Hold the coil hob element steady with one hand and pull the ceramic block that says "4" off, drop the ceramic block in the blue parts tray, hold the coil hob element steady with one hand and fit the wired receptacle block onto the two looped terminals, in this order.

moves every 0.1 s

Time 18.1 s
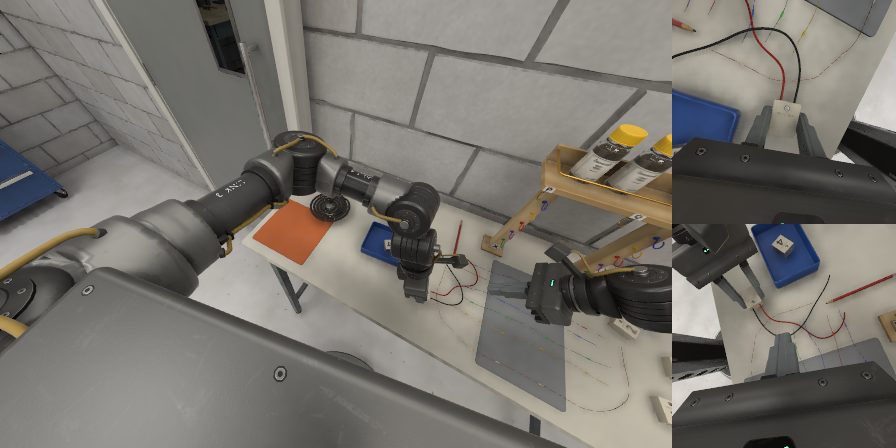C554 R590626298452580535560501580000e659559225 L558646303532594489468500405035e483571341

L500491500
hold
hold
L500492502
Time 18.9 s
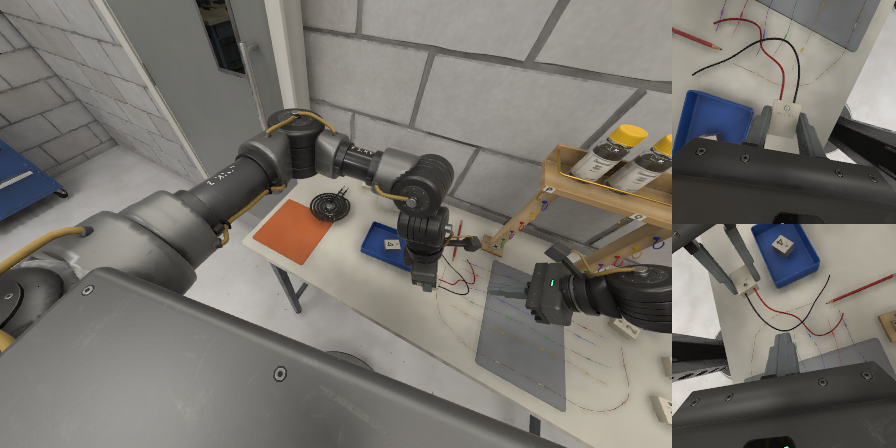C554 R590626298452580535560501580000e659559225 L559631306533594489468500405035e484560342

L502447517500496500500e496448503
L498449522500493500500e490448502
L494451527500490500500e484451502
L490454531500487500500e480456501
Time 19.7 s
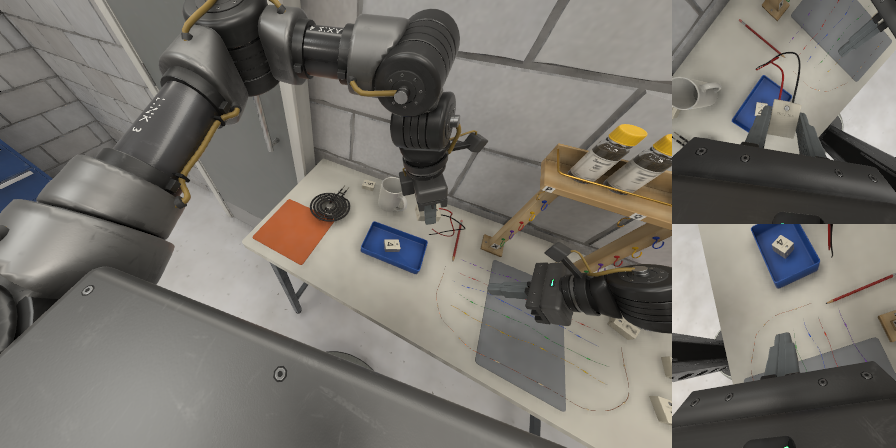C554 R590626298452580535560501580000e659559225 L550595330534594501500501400035e467524345

L462494543500484500500
L460497543500485500500e458491505
L460497542500485500500e460489502
R497500501 L459495542500484501500e461493501
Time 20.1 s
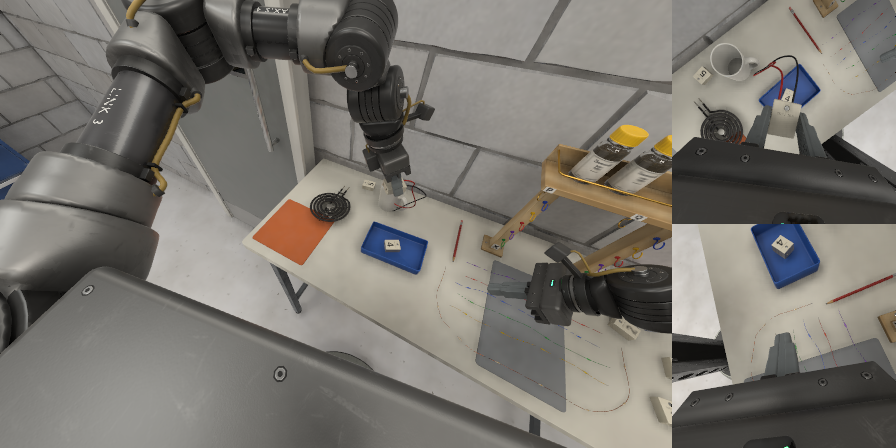C554 R590627298452580535560501580000e660559224 L533593348533594508523500403035e450522347

R493500504 L460496542500484501500e464499501
R483501512 L460497544500484500500e466500500
R473502520 L461498545500485500500
R463504527 L465499547500485500500
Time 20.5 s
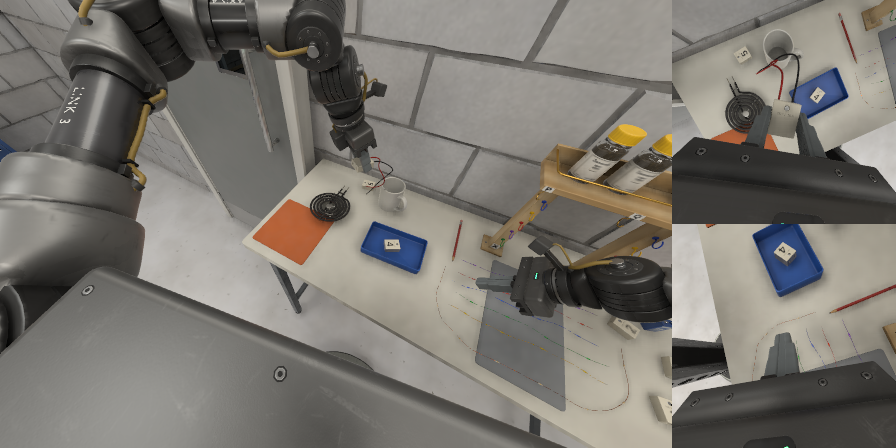C554 R585627301452580535560501580000e658561234 L518591364531594514542500409035e435522347

R458504531500501500500 L470500549501484500500
R456504532 L476503552501484501500
R456503532501501500500e476506556 L480504554501484501500
R456503532 L483505555501485500500
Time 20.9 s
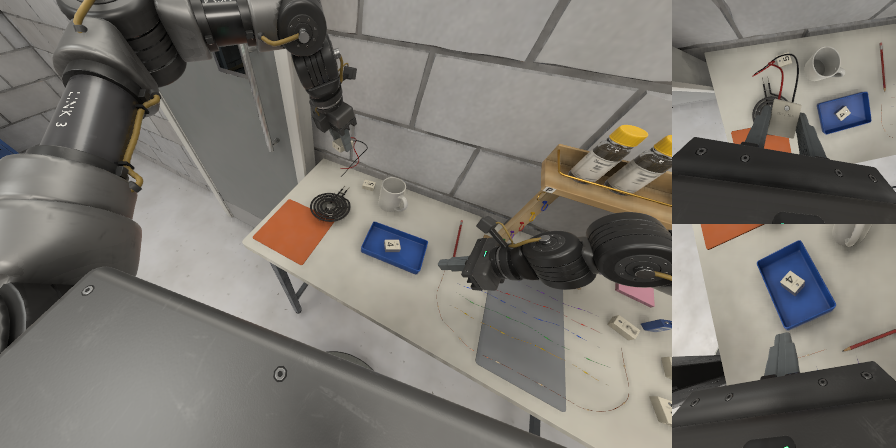C554 R565629316453580536561501579000e649565258 L505592388526594521564500423035e432524348

R455503532 L484506555501484500500
R456504532500501501500 L489512552501484500500
R456504532 L496519549501485500500
R456504532501501500500 L504529543501486500500
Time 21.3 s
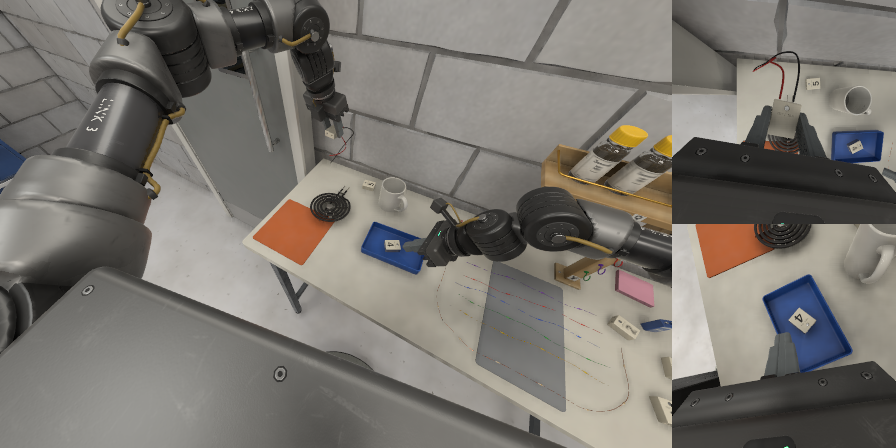C554 R546631329452580536562501579000e635569278 L500597410521594527580500439035e442529349

R456503532501501500500 L510537535501488500500
R456503532e458502535 L511546524501492500500
R456503531501501500500e459501531 L509551514501495500500
R455503531 L511554504
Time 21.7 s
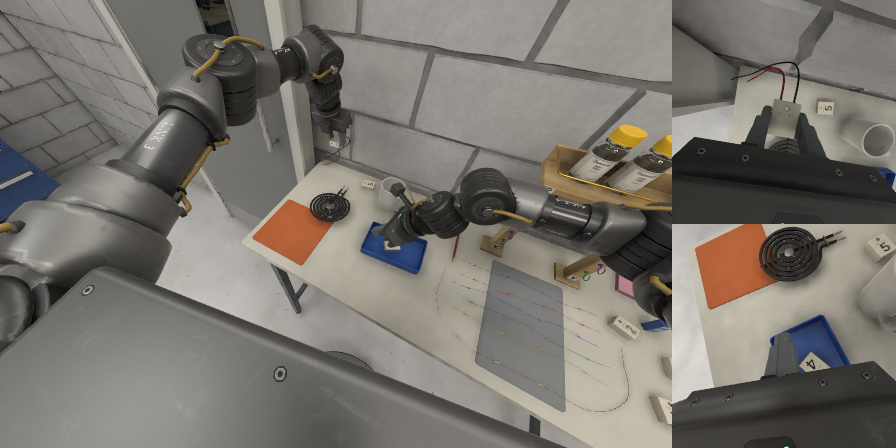C554 R526632343452580537562501578000e616570294 L503616421517594529587500451035e457542350

R456503532501501500500 L514553497
R456503533 L519552491
R457504531501501501500 L522548489
R459505529 L521541488
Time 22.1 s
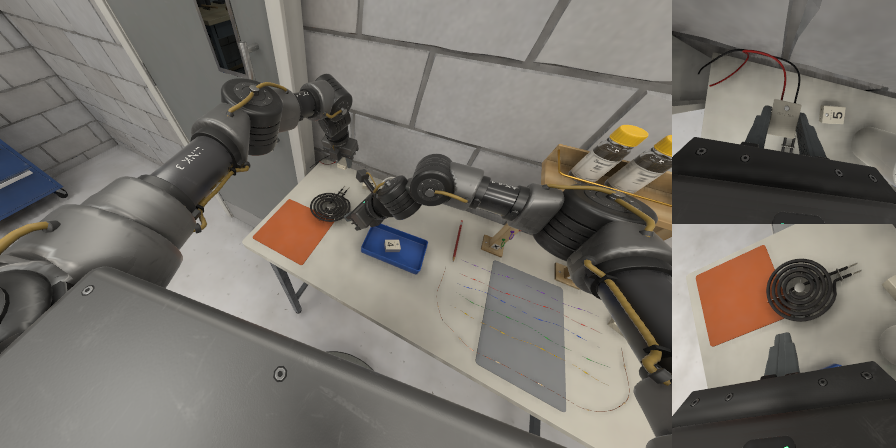C554 R508634357453579538563501578000e596571304 L510638419517594530587500451035e464556349

R463508527501501500500 L516533490
R468511523 L511523493
R474515517 L506513496
R479516514 L503505498
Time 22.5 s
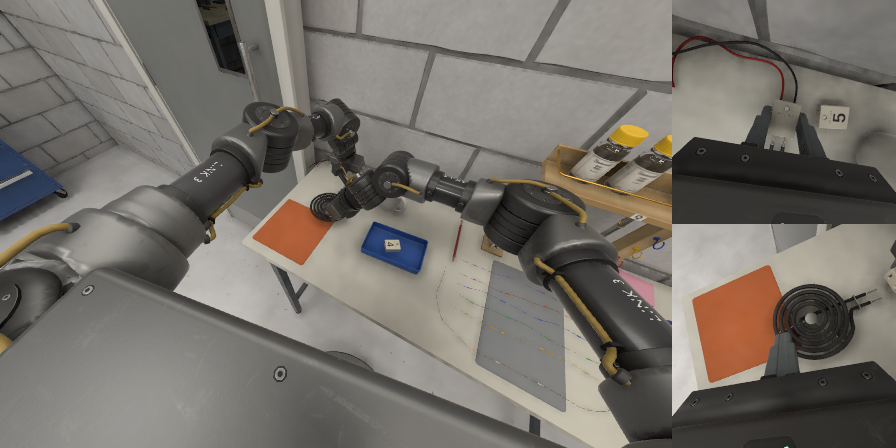C554 R493639366453579539564500577000e578573307 L515648416517594530587500451035e470563347

R483516512
R488512509
R492508505
R497503502
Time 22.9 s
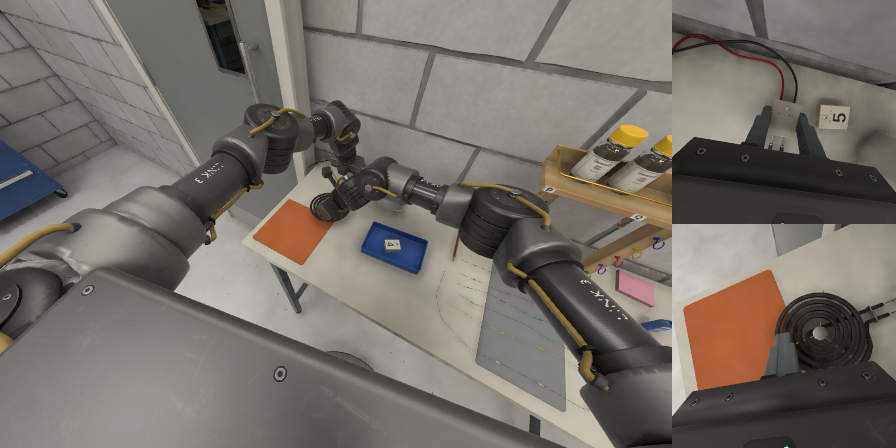C554 R487644370453579539564500577000e569576308 L515649416517594530587500451035e470564347

hold
R501500500
hold
hold
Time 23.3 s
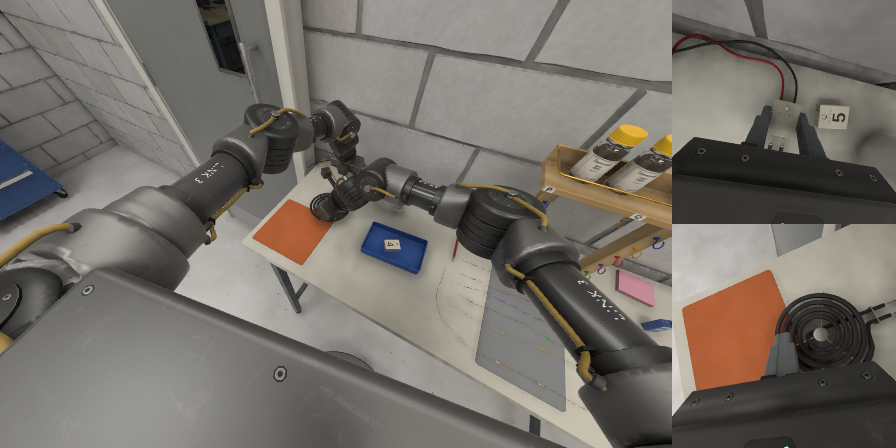C554 R487644371453579539564500577000e569576308 L515649416517594530587500451035e469564347

R500502501500501500500
R501505502500501501500
R501506501500501501500
R501506501
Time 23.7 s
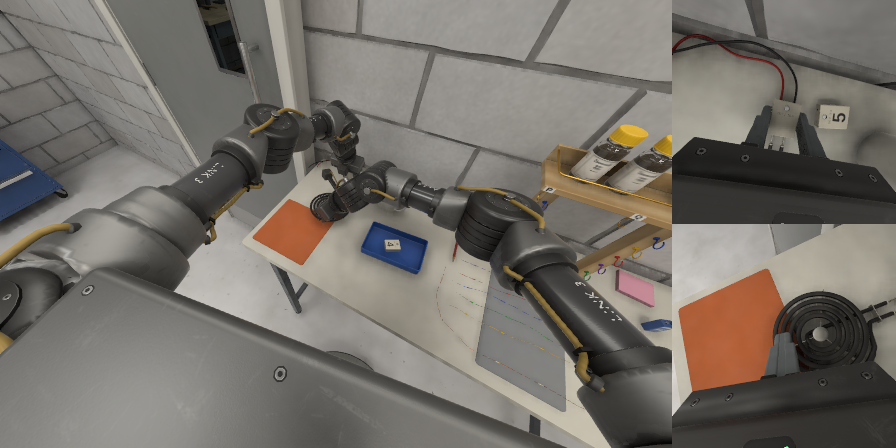C554 R487646371453579540565501576000e569577307 L515649416517594530587500451035e469564347

R500506500
R500507500
R501508500
hold
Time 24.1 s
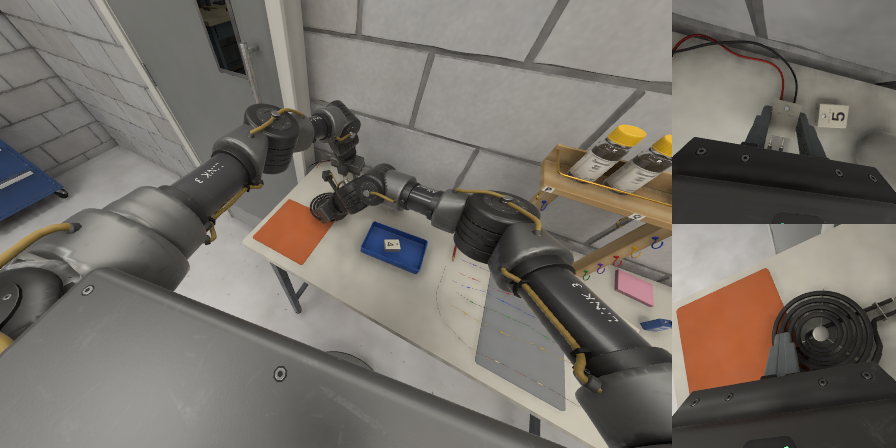C553 R487647372452578540565501576000e568578308 L515648416517594530587500451035e469564348

hold
hold
R502508500 L500501501
L500502500501500500500
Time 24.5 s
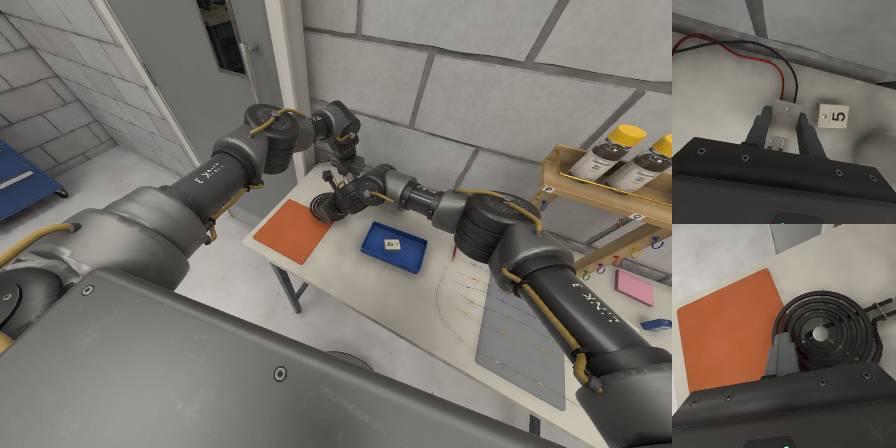C553 R487647372452578540565501576000e568579307 L515648416517594530587500451035e469564348

L499503500
L499505500
R502507500 L500506501
L500506501
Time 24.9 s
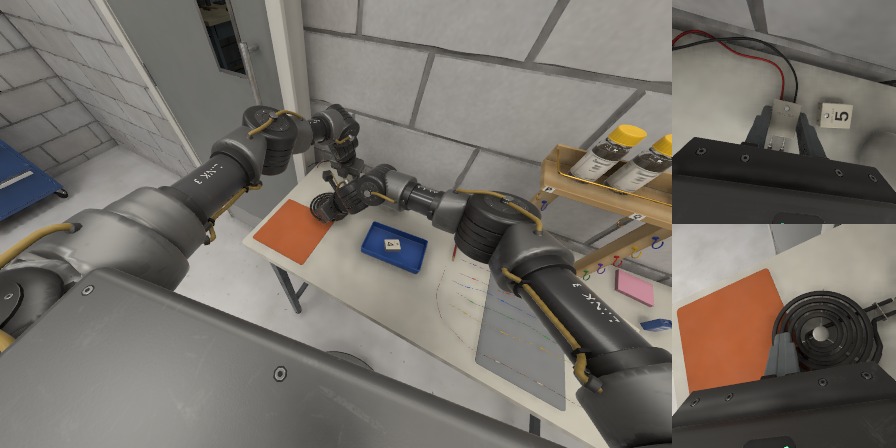C554 R487647372452578540565501576000e569579307 L515650416517594531587501451035e468565348

L500505501
L500506501
L500505500
L499504499
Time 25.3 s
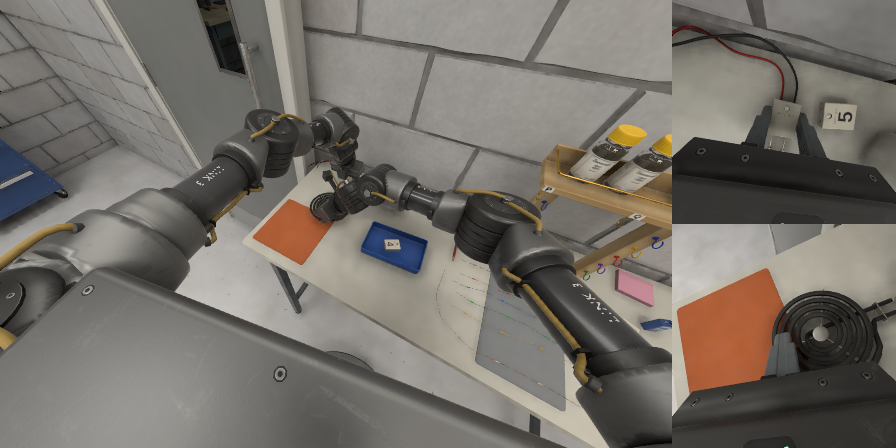C554 R487647372452578540565501576000e569579307 L515652416517594531587501451035e469566348

L498502498
L498502497
L497502496
L496502494499500500500
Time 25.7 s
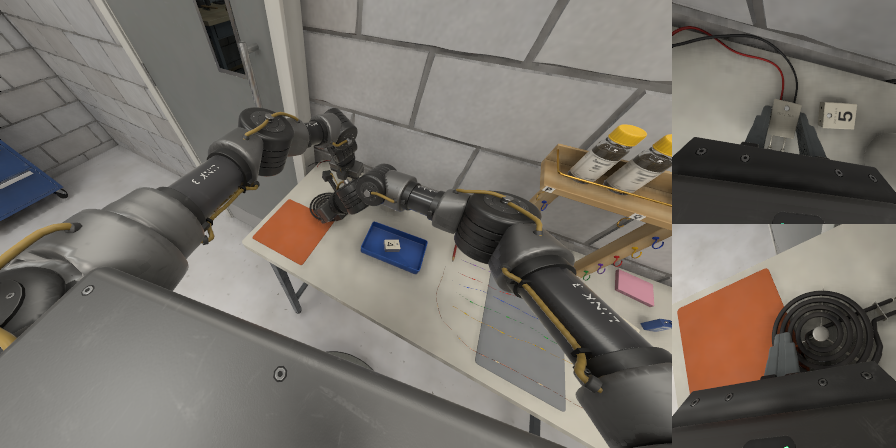C554 R487647372451578540565501576000e568579307 L515652415518593532587501450035e466566348

R502507500 L496502493
L500501500499500500500
hold
L500500501
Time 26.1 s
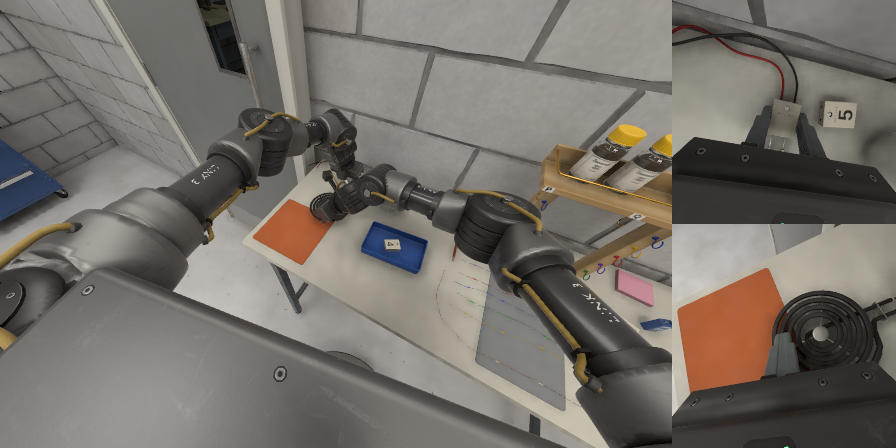C553 R487647372452578540565501576000e569579308 L515652415518593532587500450035e466566349

hold
hold
hold
L500501501499500501500
